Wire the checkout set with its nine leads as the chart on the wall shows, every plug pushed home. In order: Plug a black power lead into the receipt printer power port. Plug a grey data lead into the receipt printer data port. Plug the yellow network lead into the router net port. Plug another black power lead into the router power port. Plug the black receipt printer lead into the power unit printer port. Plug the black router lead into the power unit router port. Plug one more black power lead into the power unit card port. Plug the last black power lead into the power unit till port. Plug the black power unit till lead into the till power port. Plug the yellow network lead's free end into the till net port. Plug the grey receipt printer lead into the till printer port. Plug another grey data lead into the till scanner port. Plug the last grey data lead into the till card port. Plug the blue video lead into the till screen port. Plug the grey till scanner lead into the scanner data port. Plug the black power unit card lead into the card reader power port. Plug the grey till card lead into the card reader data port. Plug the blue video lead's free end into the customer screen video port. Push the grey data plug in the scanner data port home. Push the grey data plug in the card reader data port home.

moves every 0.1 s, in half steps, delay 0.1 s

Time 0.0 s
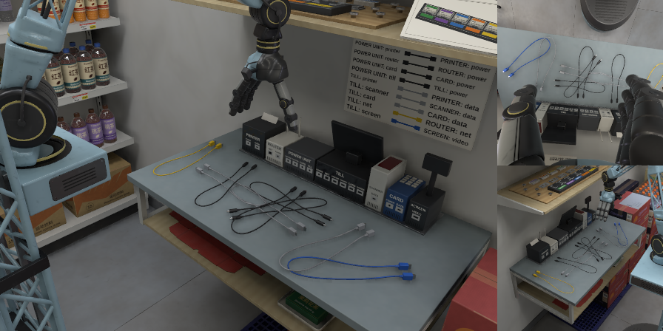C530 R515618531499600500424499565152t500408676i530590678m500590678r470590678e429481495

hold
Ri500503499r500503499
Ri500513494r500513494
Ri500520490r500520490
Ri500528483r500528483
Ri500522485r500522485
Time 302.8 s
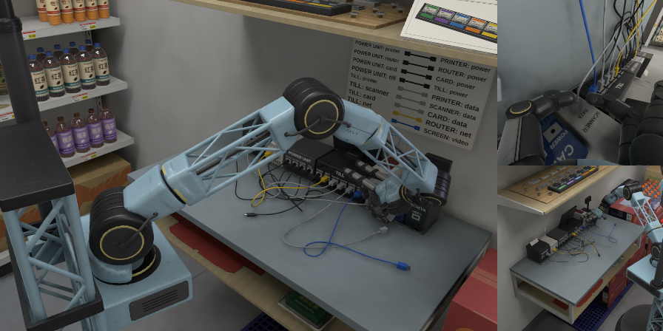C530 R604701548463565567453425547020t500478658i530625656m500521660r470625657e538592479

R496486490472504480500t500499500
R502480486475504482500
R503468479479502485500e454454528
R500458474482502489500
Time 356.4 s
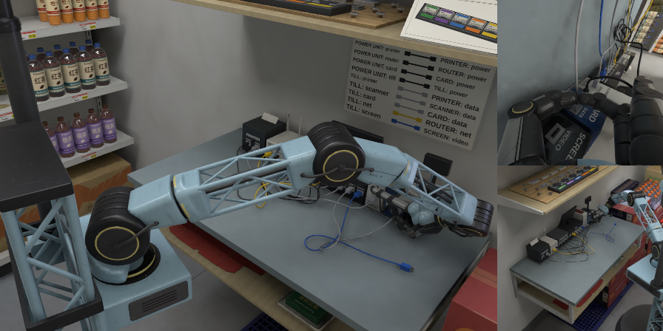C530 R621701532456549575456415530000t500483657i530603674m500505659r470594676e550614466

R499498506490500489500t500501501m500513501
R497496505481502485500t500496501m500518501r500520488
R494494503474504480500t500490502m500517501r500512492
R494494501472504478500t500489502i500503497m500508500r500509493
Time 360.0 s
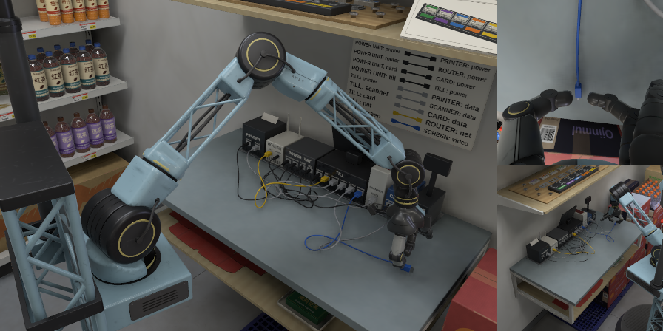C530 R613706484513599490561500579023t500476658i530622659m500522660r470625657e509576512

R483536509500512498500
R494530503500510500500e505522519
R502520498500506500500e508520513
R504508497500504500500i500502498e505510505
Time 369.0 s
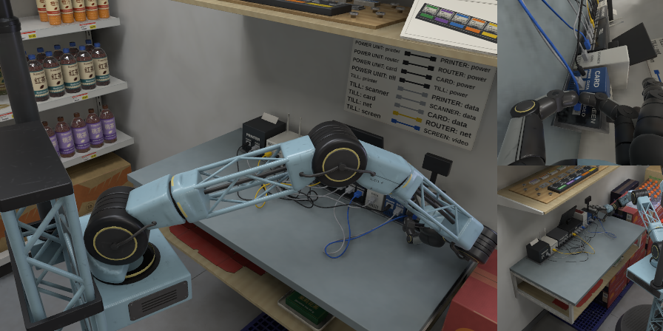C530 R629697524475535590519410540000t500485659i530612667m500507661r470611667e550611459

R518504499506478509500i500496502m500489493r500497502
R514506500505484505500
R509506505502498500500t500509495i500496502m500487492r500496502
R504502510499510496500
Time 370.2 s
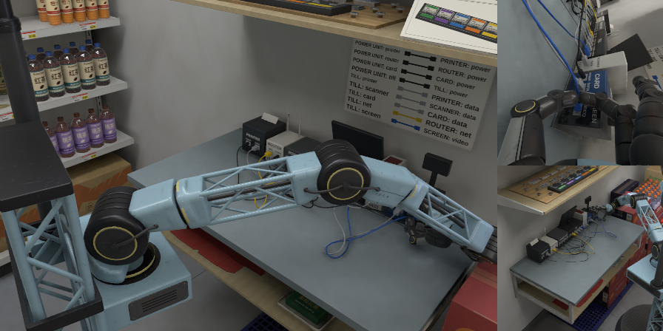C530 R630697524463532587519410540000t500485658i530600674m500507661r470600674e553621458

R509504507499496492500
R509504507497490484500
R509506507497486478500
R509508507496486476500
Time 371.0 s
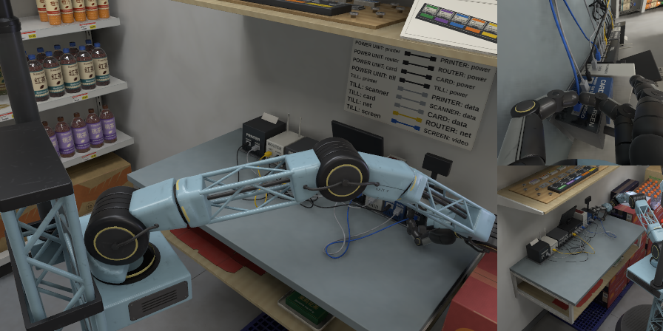C530 R629699523459543580491411544000t500486658i530596676m500507661r470596676e553621462

R509504509496484474500
R509504509496484476500
R509504509496486476500
R509502509496486474500
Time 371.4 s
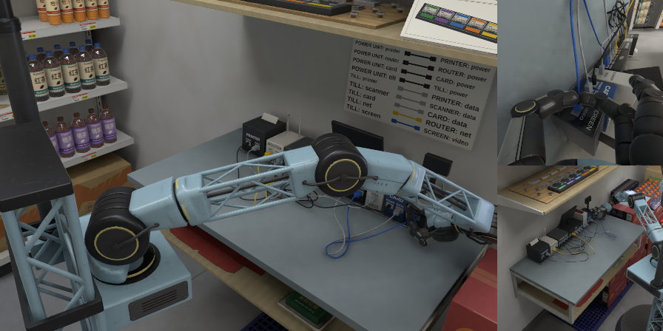C530 R629700522459551575474414544000t500486658i530595676m500507660r470595676e552619463

R509502509496484474500
R508502511496484476500
R508500511499488484500
R508498511503494495500
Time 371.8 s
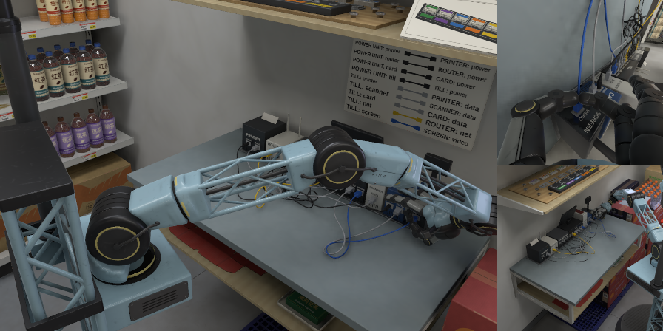C530 R630701522461560570456421543000t500486658i530595676m500507660r470594676e551615466

R508498511509498505500
R506496511514500512500
R506498511516500514500
R506498509516498514500
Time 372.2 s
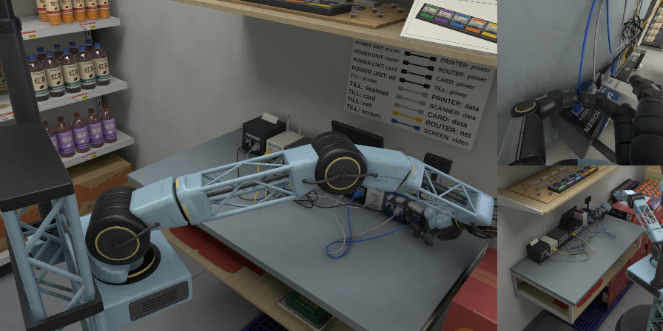C530 R630701522458555572458418538000t500486658i530595676m500507660r470594676e552620464

R504498510511498508500
hold
R504496512502500498500
R504496512497500496500
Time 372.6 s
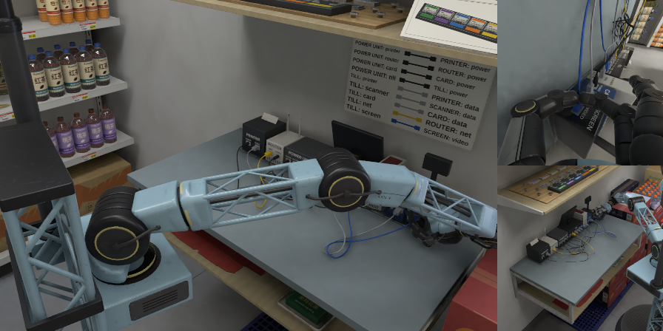C530 R631701523454547575463413532000t500486658i530595676m500507661r470594676e555628462

R504496512497500496500
hold
R504498510500498498500
hold
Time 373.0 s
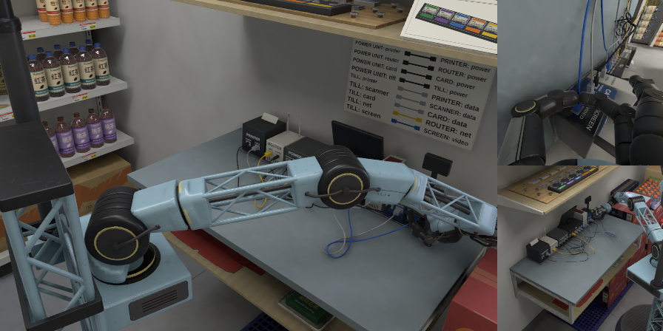C530 R631701523455549575462414534000t500486658i530595676m500507661r470594676e554626462

Rt500512493m500482488
R501496508497500494500t500508494i500505498m500487490r500505498
R497496505491500491500t500496498i500514493m500504497r500517491
R494496503484502486500t500485499i500523487m500520499r500521488
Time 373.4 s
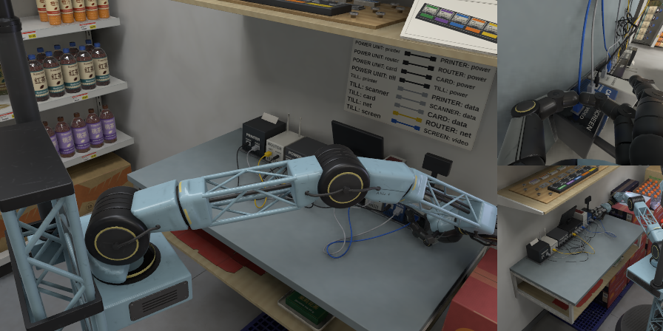C530 R631701523456551574461415535000t500486658i530595676m500507660r470595676e554625463

R494496499477502481500t500482502i500520487m500524501r500519488
R493494497472502478500t500481503i500515488m500521502r500514489
R497492496470504478500t500490502i500509492m500510501r500510492
R499488492471504480500t500496500m500503500r500505496
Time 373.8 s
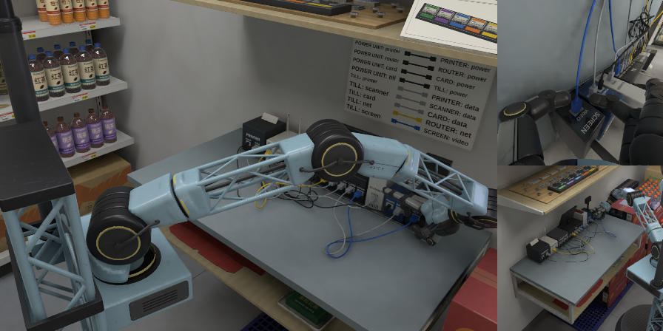C530 R630701523464566566452426548034t500470659i530618662m500528660r470619662e549610468

R500482486473504482500
R501470482477504485500t500501499r500503497
R502460475482502487500r500502498e466446526
R491450483486502490500
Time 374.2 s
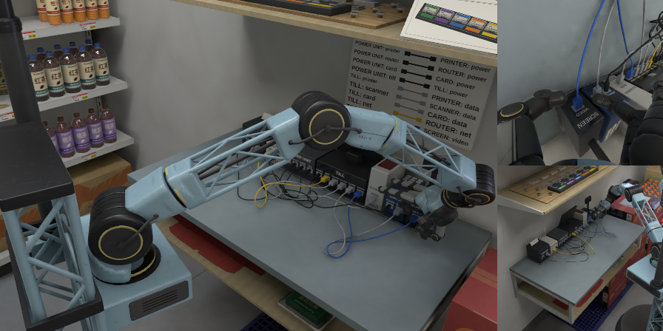C530 R630698520475581554446443562041t500466658i530624657m500531660r470623658e541596475

R476442500493500493500
R455446525497500492500
R433456551497498492500
R420464570494498491500
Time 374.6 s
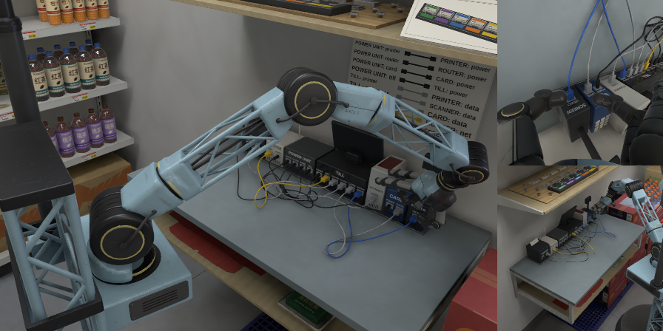C530 R625687519482585549443450565041t500467658i530624657m500531660r470624657e532582478

R421468574492500489500e418424544
R422466571492500487500e416430544
R422464571492498485500e413436538
R422462569490498485500
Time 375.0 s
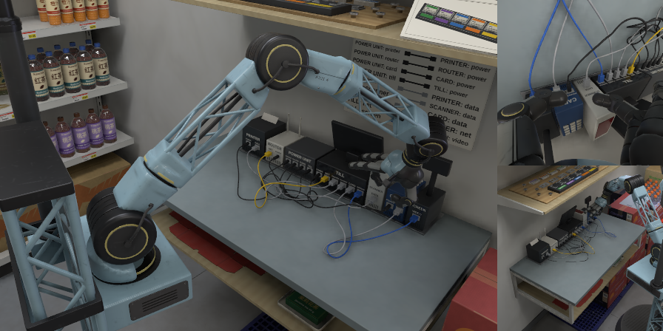C530 R609680535489589545439458567041t500467658i530624657m500531660r470624657e515566486

R424462569490500485500
R426462571491500483500
R426462571493500481500
R424462571493500479500
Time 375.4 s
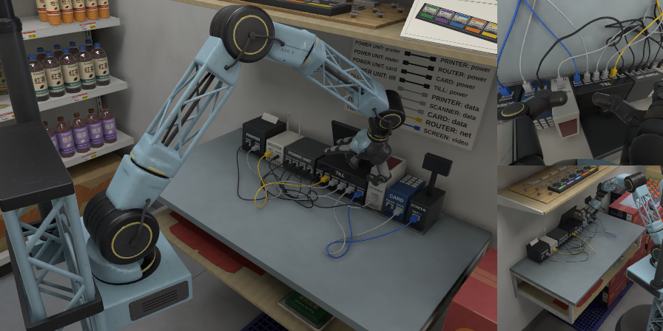C530 R593672549500592539434471570041t500467658i530624657m500531660r470625657e496553492

R424462569493500479500e408458517
R426462571493500479500e411464516
R430460570492498477500e424470504
R437462565493496479500e435476498
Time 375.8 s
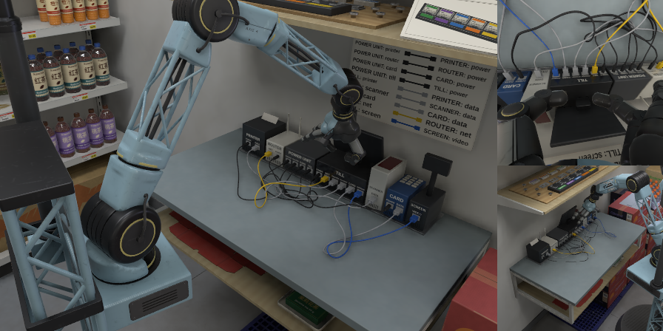C530 R577664564514593534431485571041t500467658i530624657m500531660r470625657e477544495

R446462557493496481500
R459470547494498487500
R473480531494498491500
R488490516
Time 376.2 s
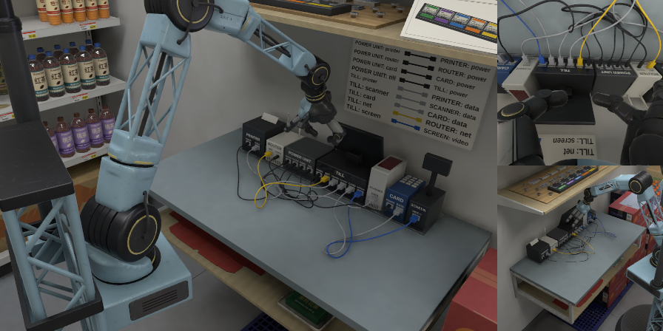C530 R565657576526592529428498570041t500467658i530624657m500531660r470625657e465540495

R497496505500500498500
hold
hold
Rt500500503i500502498m500495502r500502498
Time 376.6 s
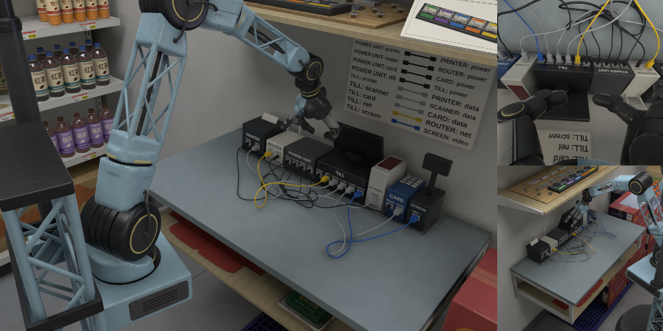C530 R564655578529592528428501569041t500467658i530624657m500531660r470625657e462540496

Rt500513504m500493503
Rt500513505m500493503
Rt500514504m500493503
Rt500516501m500493502
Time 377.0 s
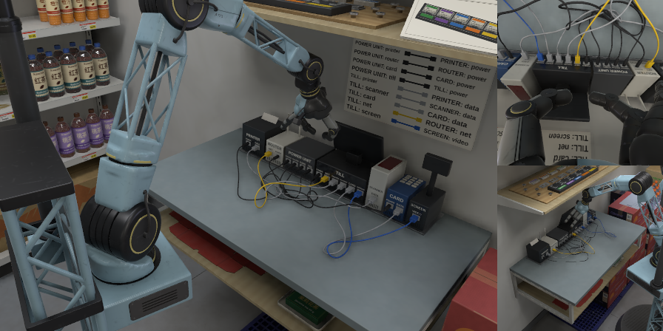C530 R564656578528592529428501569025t500476662i530626655m500524663r470626655e462540496

Rt500514500m500493502
Rt500510500m500493502
Rt500505501m500493502
Rt500502502m500493502
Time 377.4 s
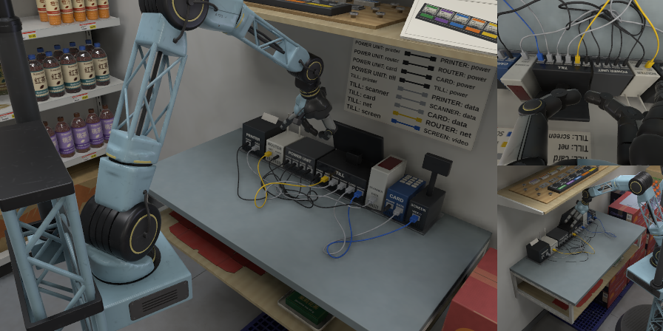C530 R564656578528592529428501569003t500490664i530626655m500516666r470626655e462540496

Rt500500502m500493501
Rt500499502m500493501
Rt500499502m500496502
Rt500494502m500500503
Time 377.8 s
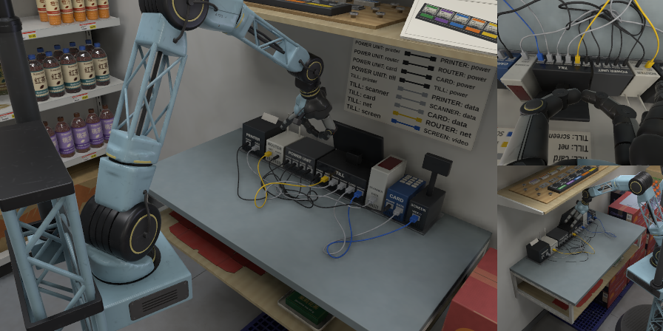C530 R564656578528592529428501569000t500490667i530626655m500510669r470626655e462540496

Rt500494502m500505504
Rt500495502m500506505
Rt500496502m500506504
Rt500496503m500506504
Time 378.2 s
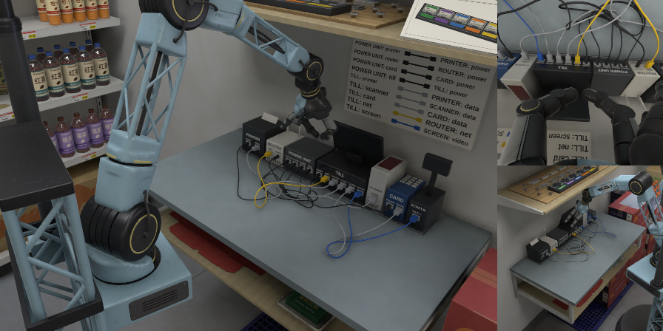C530 R564656578528592529428501569008t500484670i530626655m500515674r470626655e462540496

Rt500495504m500505503
Rt500494504
Rt500495503
hold
hold
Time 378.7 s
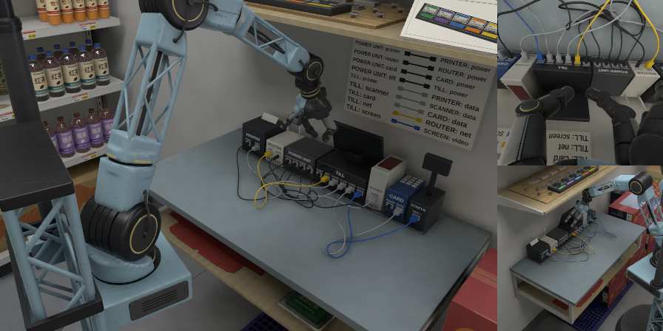C530 R564656578528592529428501569021t500476675i530626655m500520678r470626655e462540496

Rt500507500m500494500
hold
Rt500507500m500495500
hold
hold
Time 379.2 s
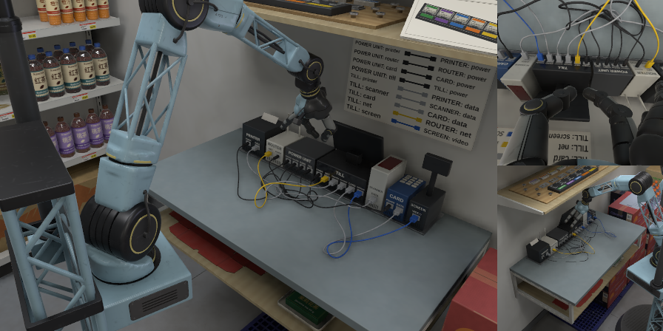C530 R564656578528592529428501569009t500482675i530626655m500515678r470626655e462540496

hold
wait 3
R511510490498502498500
R523524478495502497500
R540542459493504495500
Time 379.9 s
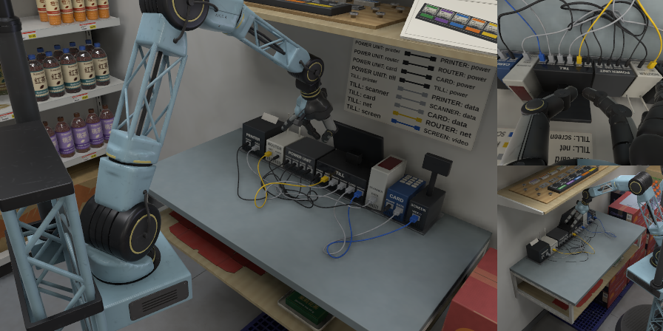C530 R565657577529592527428502570008t500483676i530626655m500515678r470626655e463540496

R556556444493504495500
R563566437495504495500
R564566435499504492500e544518509
R559560440503502493500e543518501
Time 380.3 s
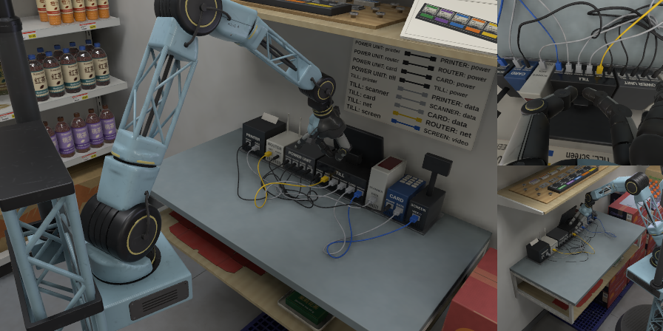C530 R577669565533592523431508572008t500483676i530626655m500514678r470627655e469543499

R554554445507500495500e551516488
R549548452508498497500e558512470
R538532459508496499500
R530522463509496503500
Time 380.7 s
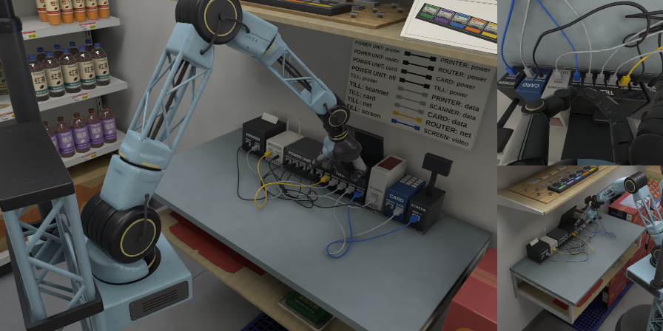C530 R589680554536589527431507572008t500483676i530626655m500514678r470626655e480547497

R529518465509496505500
R529520467509494505500
R529522467509492507500
R529524469511492508500
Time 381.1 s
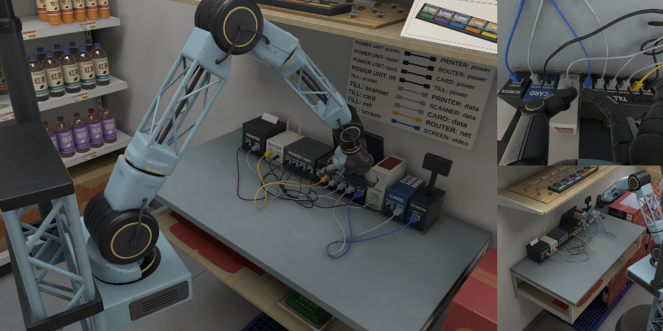C530 R594685547532589533428500569008t500483676i530626655m500514678r470626655e492549487

R532526471512492510500
R525526480509494509500
R517528491e536522484
R508520501502498502500e520514499
